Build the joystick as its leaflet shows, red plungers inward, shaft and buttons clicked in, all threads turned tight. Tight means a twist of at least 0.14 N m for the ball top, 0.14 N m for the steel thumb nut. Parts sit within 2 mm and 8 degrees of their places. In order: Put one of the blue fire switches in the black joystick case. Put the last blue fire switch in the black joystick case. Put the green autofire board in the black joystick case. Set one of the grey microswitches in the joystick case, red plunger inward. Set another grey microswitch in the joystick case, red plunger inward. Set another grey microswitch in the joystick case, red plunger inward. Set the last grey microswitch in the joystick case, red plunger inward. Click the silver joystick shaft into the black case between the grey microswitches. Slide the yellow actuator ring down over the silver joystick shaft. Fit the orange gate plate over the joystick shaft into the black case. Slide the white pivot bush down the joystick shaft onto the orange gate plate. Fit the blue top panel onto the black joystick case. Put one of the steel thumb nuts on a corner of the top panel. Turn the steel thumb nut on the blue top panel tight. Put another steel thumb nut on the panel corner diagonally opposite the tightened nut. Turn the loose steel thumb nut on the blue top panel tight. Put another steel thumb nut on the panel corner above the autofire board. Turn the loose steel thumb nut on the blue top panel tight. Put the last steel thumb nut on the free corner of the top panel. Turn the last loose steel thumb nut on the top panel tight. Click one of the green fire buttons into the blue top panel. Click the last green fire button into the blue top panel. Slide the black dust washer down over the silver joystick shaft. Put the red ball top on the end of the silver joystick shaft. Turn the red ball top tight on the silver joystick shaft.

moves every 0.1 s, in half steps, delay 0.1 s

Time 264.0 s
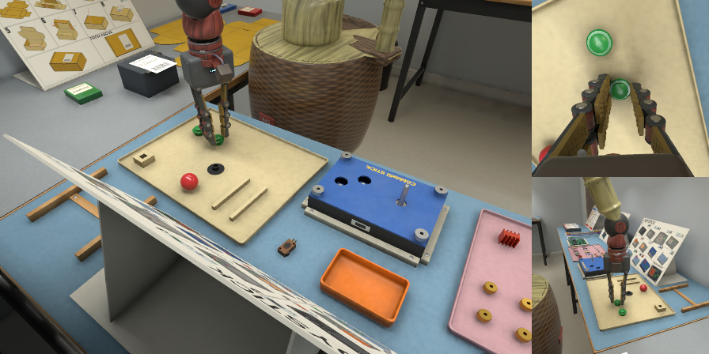C542 R469606408500600500584500554025e500445450

R500496502500500500486
hold
hold
hold
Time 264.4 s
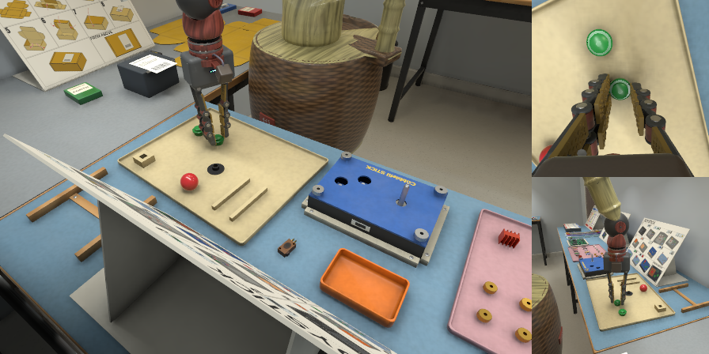C542 R469606408500600500584500553025e500445450

hold
hold
hold
hold
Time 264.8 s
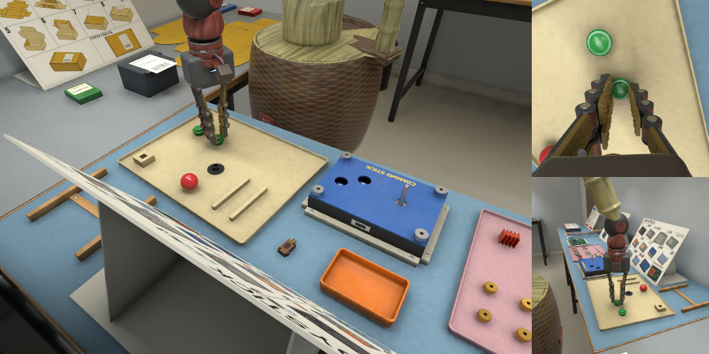C542 R469606408500600500584500554019e500445450

hold
hold
hold
hold
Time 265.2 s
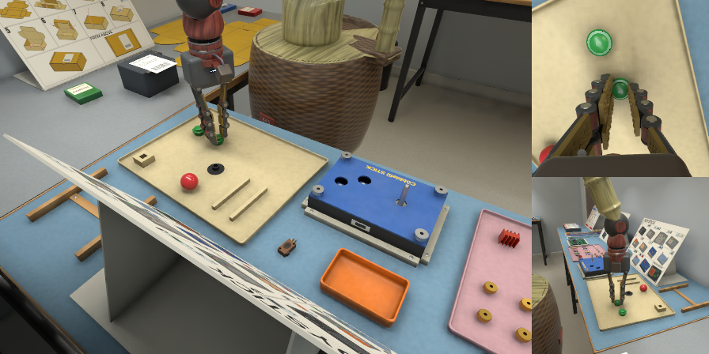C542 R469606408500600500584500554018e500445450

R503474503
R509448498
R531424485
R556420473
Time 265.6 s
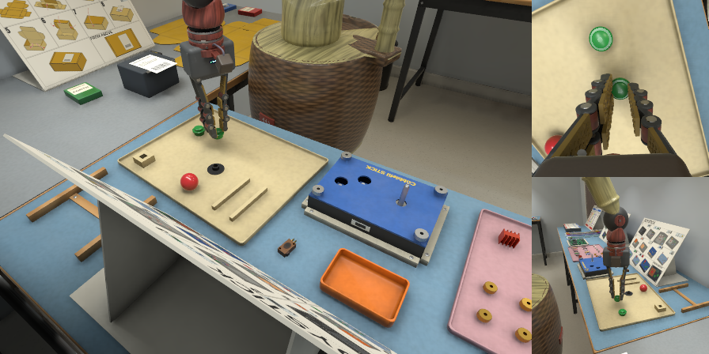C542 R471597406499600500585501553018e506441455

R581436454
R598460444
R608484438
R610492437
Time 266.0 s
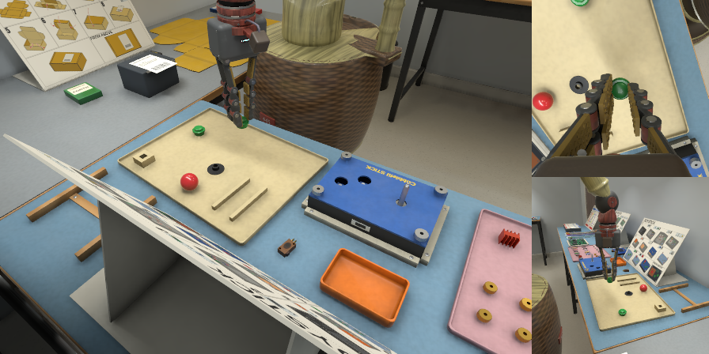C542 R487588397498600501584501554018e514437457

R612498437
R612498439
R614498439
R612498439
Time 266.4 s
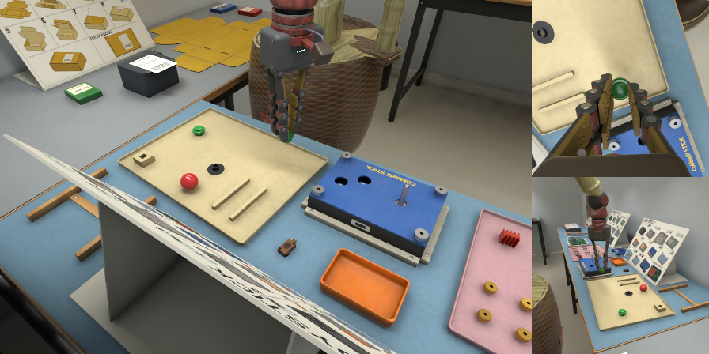C542 R509588384498600501584501554018e520438451

R612502439501502496500
R607506440
R598512446
R583520455
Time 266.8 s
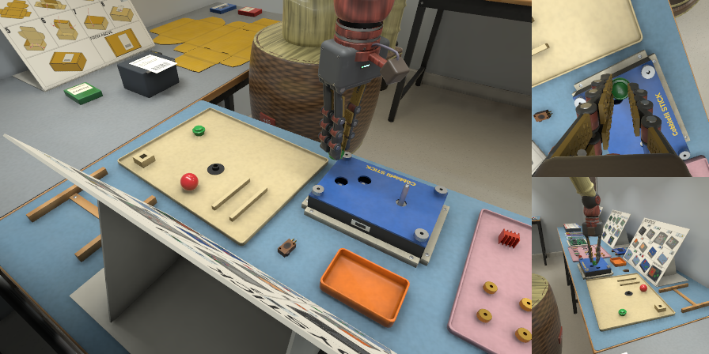C542 R531589371499600502585500553018e528441442

R554526472
R528526486
R511520499
R504512501
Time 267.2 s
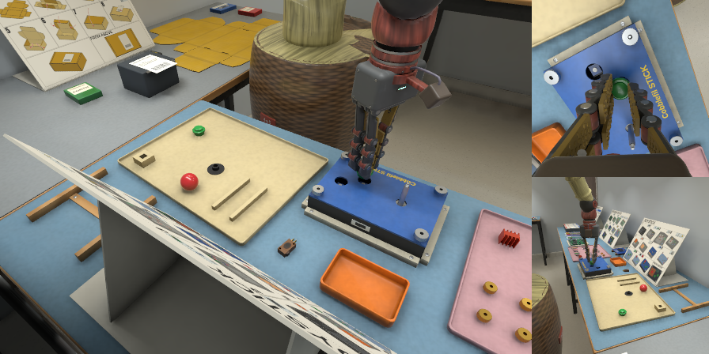C542 R541594365499600502585500553018e533445434

R501506502
hold
hold
hold
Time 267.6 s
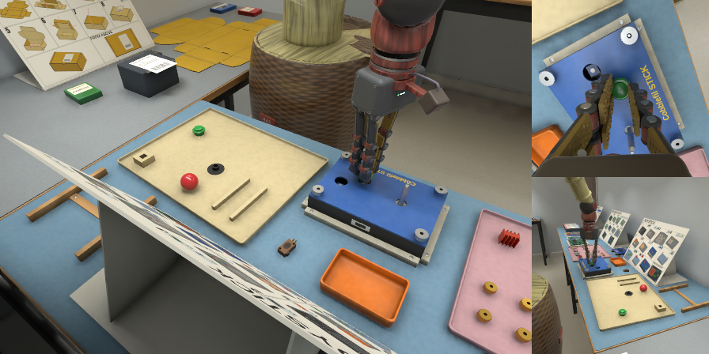C542 R542596365500600501585500553018e533447433

R501498502
R501500502
R501504502500500502500
R501508502
R501510502
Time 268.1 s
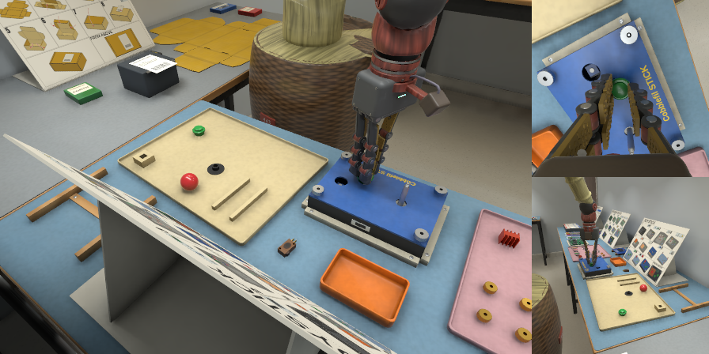C542 R542597365499600501585500553018e534447432

R500508502
R499504504
hold
hold
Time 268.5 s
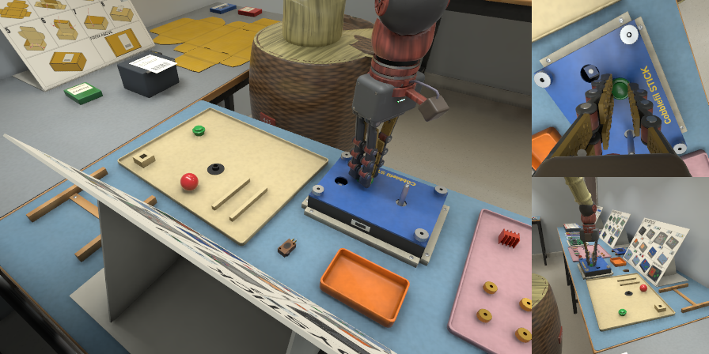C542 R542598365499600501585500553018e534448431

R500506502
R500510502
R499516504
R499522504
R500526502
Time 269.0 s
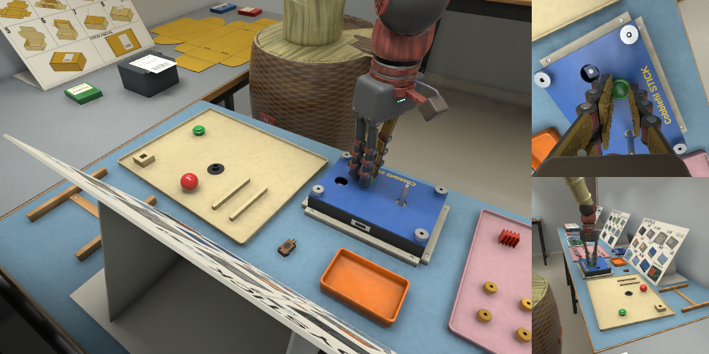C542 R542598365499600501585500553018e534448430

R500532502
hold
R500530502
hold
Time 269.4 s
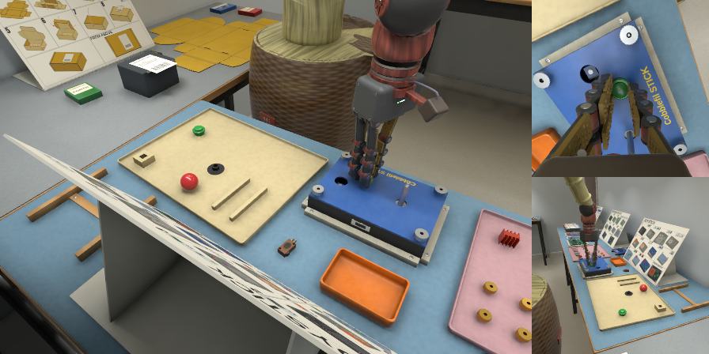C542 R542599365499600501585500553018e534449429

hold
R500522502
R500512502
R500502502
R500494502
R500492502
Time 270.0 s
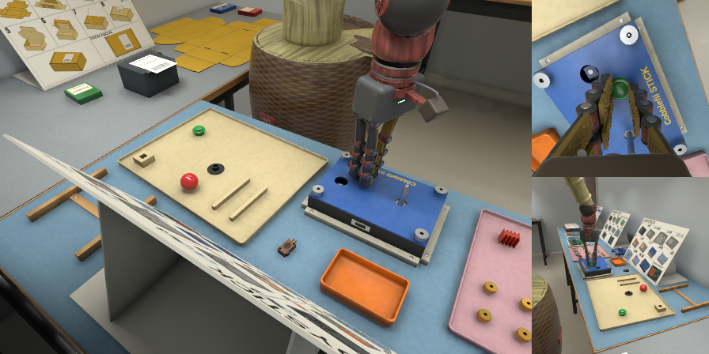C542 R542599365499600502585500553018e534448430

hold
hold
R499492504500500500510
R499492504500500500507
hold
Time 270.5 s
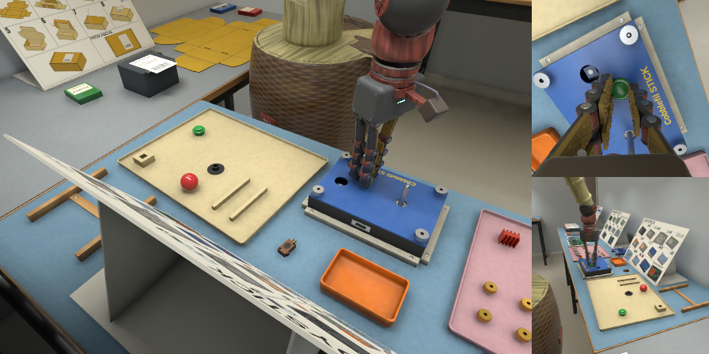C542 R542599365499600501585500553018e534448431

hold
hold
R501498502
hold
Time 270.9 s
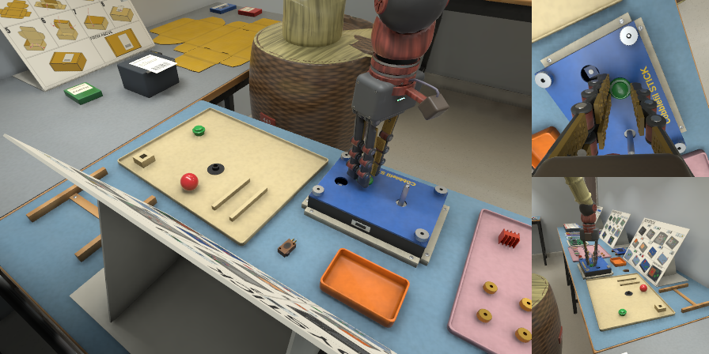C542 R542598365499600501585500553025e534448431

hold
hold
R489480510
R477466519
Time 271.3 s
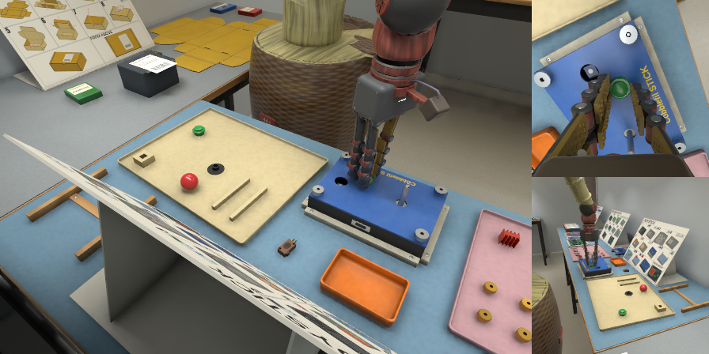C542 R542598365499600501585500553025e534448431

R448460535498496500500
R422470551500494500500
R403482560500494500500
R398492563500494500500
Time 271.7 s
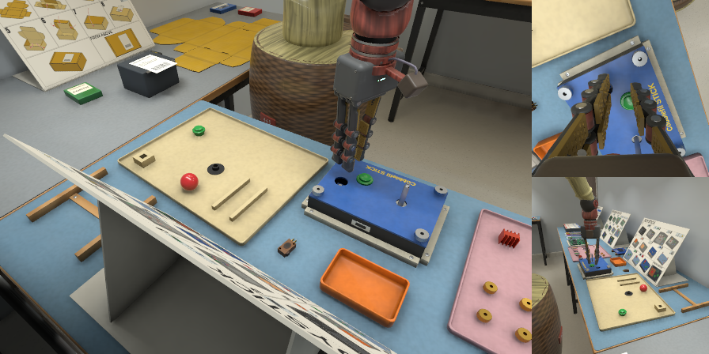C542 R532592371499600501584500555025e529443439

R397496565500492500500
R397498565501492502500
R395498567501492502500
R395498567500494502500
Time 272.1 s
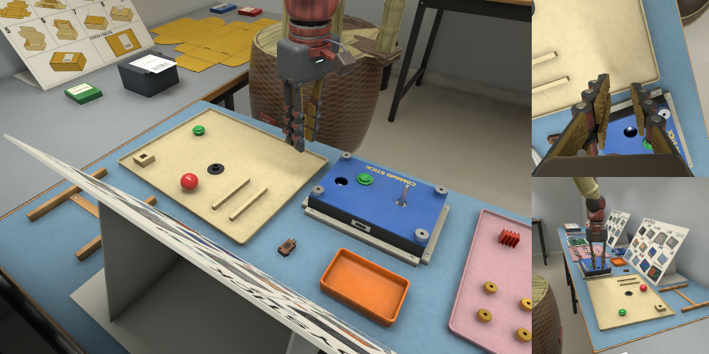C542 R512591384500600500581499559025e521439448

R393498566500494502500
R395498567501492502500
R395498567501492502500
R395498567501492502500
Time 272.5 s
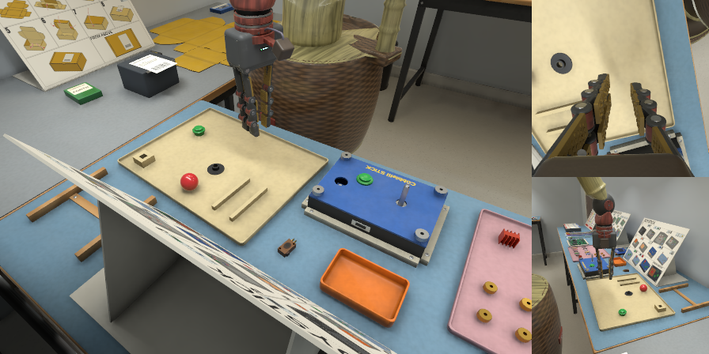C542 R488591398501600500577499564025e512438457

R395502567501494502500
R397508565501494502500
R405522561501494502500
R417536552501494504500
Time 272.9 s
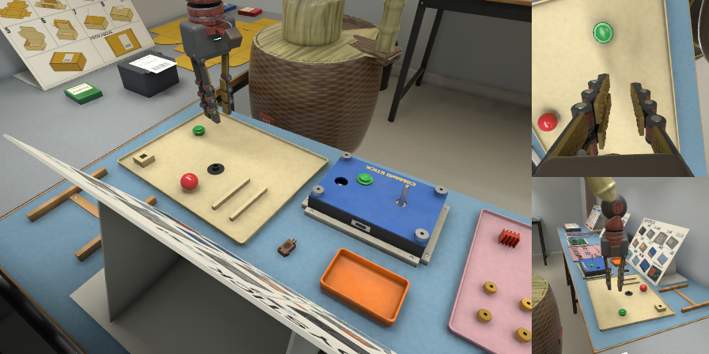C542 R469592410501600500575499566025e507438459

R444546536
R471546518501498502500
R492530508
hold
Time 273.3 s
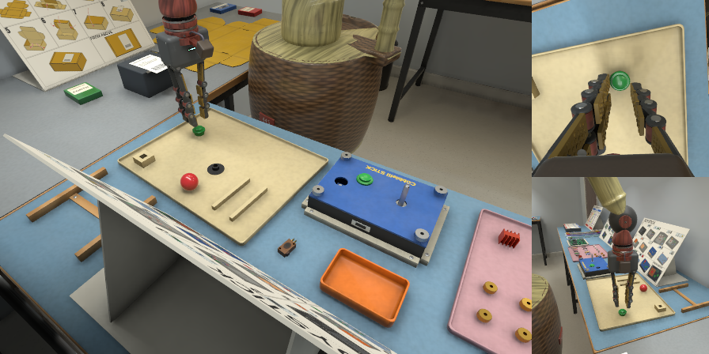C542 R457600417501600500573500569025e497443457

R500496502
hold
R500500502
R500510500
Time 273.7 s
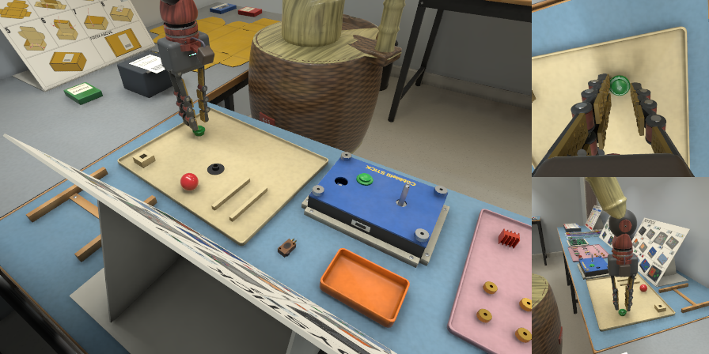C542 R457602417500600500573500569025e496443456

R500518500
R500514502
R500506502
hold
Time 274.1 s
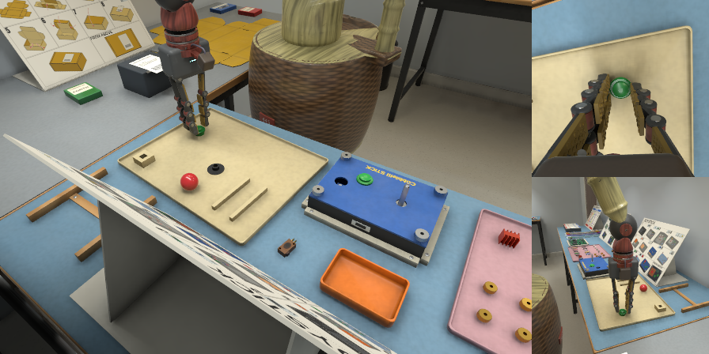C542 R457605417500600500573499569025e494445454

hold
R501498504500498502486
hold
R501498502500500500500
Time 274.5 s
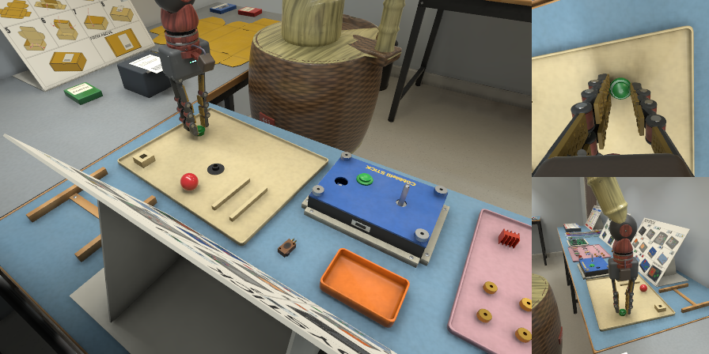C542 R457605417500600500572500569025e494445454

hold
hold
hold
hold
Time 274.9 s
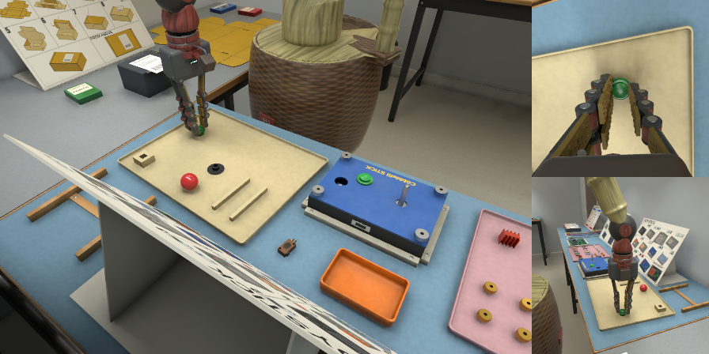C542 R457605417500600500572500569019e494445454

hold
hold
R499498504498500500490
hold
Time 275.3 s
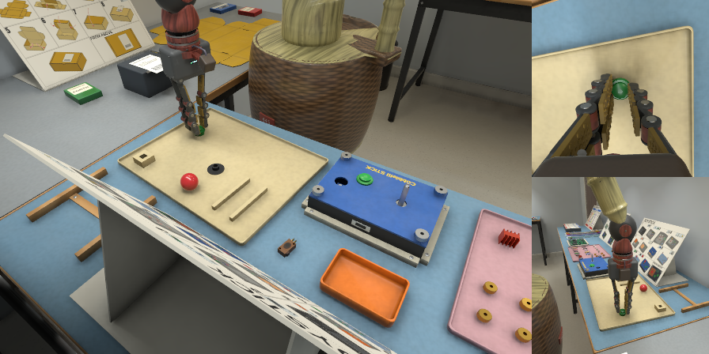C542 R457605417500600500572500569018e494445454

hold
hold
hold
hold
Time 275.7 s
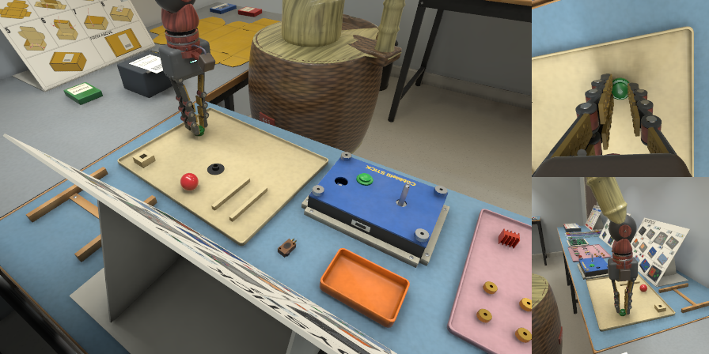C542 R457605417500600500572500569018e494445454

hold
R502476500
R507452496
R525428483500498500500
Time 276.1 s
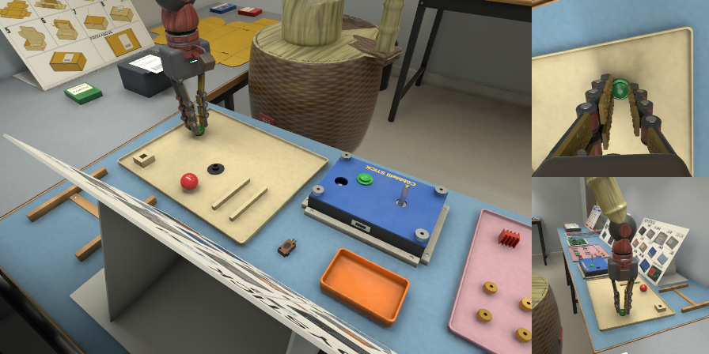C542 R457604417500600500572500569018e495445455

R548420471
R573434454500496500500
R589456440500494498500
R597482433500494498500
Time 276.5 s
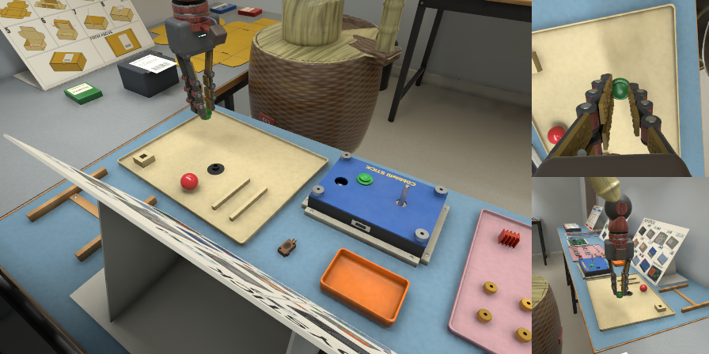C542 R465590411499600500571501570018e507438461

R598492429499494498500
R601498432499494498500
R603498433
R603498433499496496500
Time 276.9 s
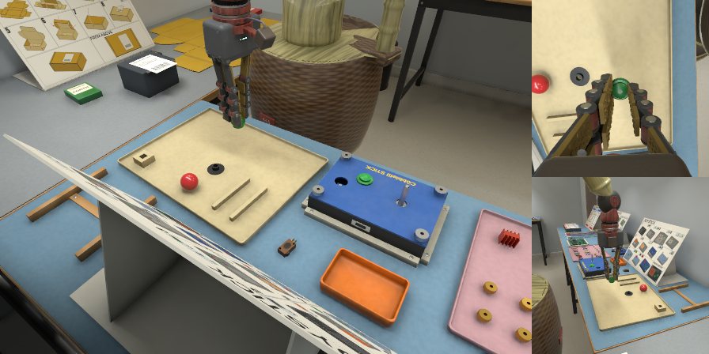C542 R488588395498600501568501574018e515437455

R602498430499494496500
R602498430499494498500
R602498430499494498500
R599500432499494498500
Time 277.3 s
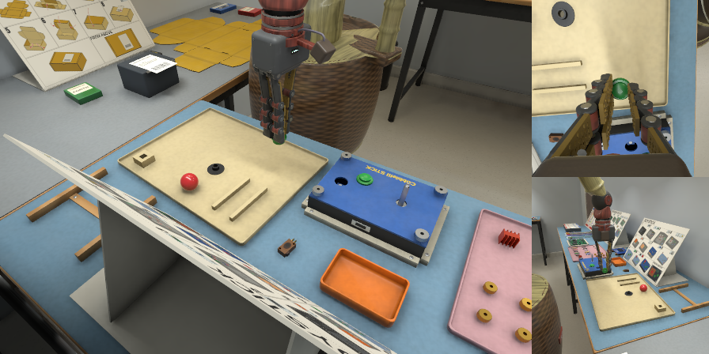C542 R506588382498600501565500576018e520439449

R596506435
R584514444499496498500
R569522455
R544526472
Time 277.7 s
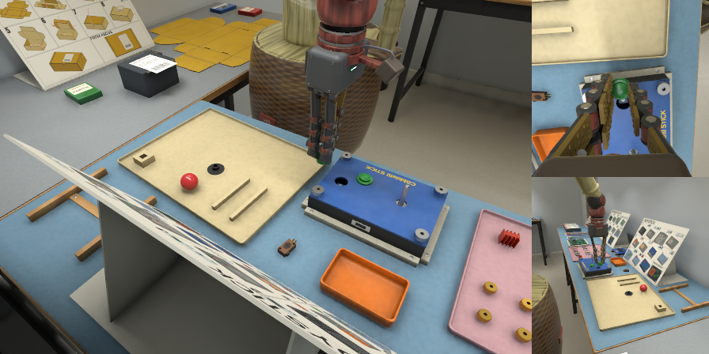C542 R525589369498600501563500578018e526442439

R524524487499498498500
R507518498
R501512502
hold
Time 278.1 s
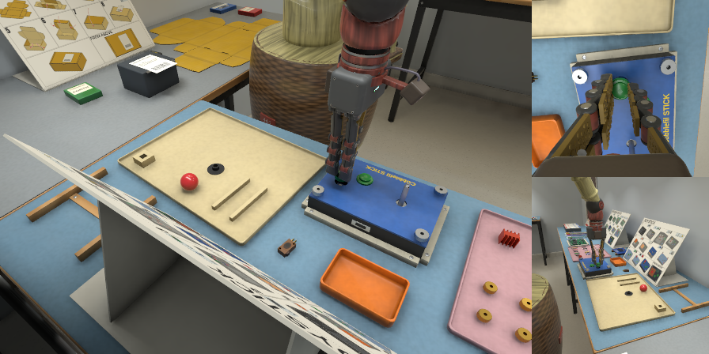C542 R531595364499600501561500579018e529446433

hold
hold
hold
R501498502
R501500502
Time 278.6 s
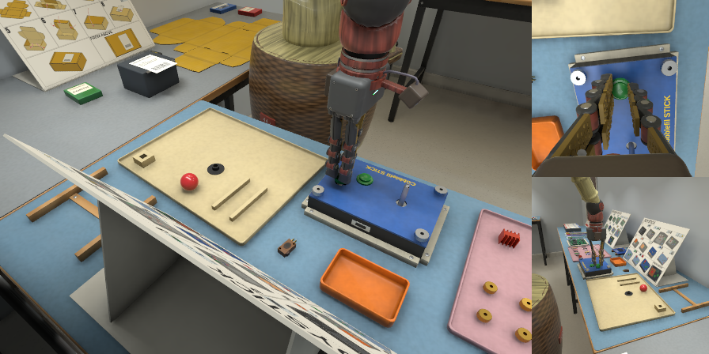C542 R531596364499600501562500579018e529446433

R501504502
R501506502
R501508502
R500508502
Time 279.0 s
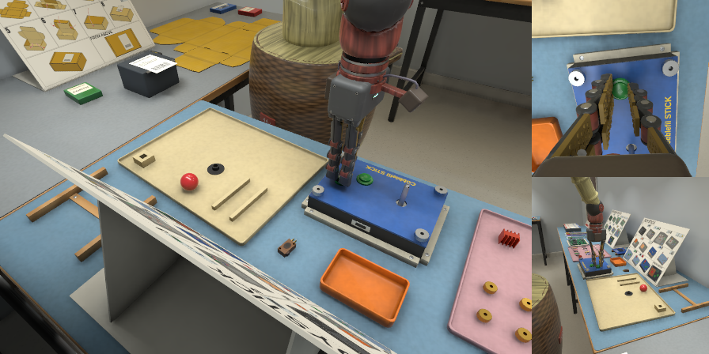C542 R531597364499600501562500579018e529447432

R499506504
hold
hold
R499506504
R499510504
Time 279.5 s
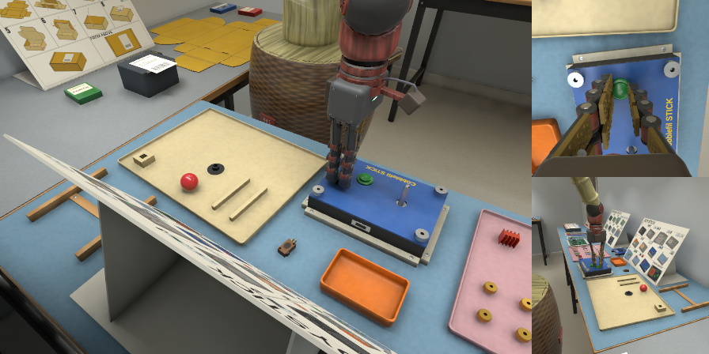C542 R531598364500600500562500579018e529448431

R499516504
R499520504
R499526504
R500528502
